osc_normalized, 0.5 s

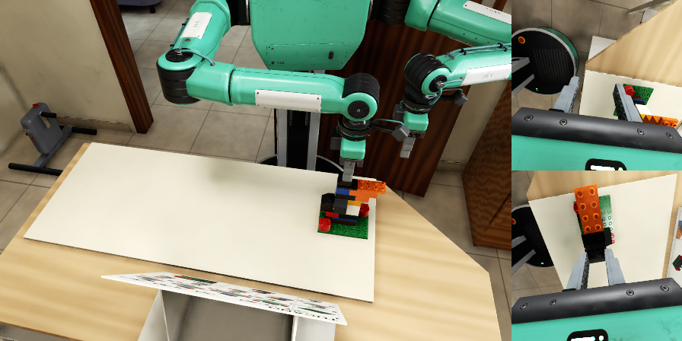R 569 74 204, 1 1 -100, 99 -17 1, 24. L 453 234 174, 1 0 -100, 98 -18 1, 52. Base. Camera 1188 -89 877, -68 -5 -73, -3 100 -5

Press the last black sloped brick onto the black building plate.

[-0.001, -0.001, 0.000, -0.006, 0.004, 0.000, 1.00, 0.000, 0.000, 0.000, 0.000, 0.000, 0.000, 0.06, 0.000, 0.000, 0.000]
